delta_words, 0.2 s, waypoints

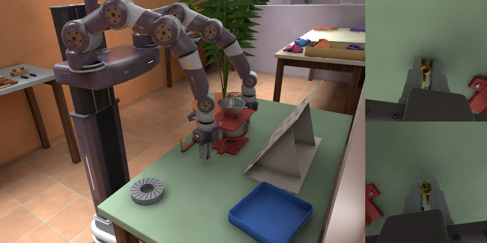R 63 586 875, -2 100 -1, -70 -2 -72, 15. L 283 602 1162, -1 100 0, -41 0 -91, 15. Base. Camera 622, -2 44 90, 100 4 0

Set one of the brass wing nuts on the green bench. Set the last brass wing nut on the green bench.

R down 18 tipaway 0 close 15 L left 1 down 5 tipaway 0 close 15 B500500500
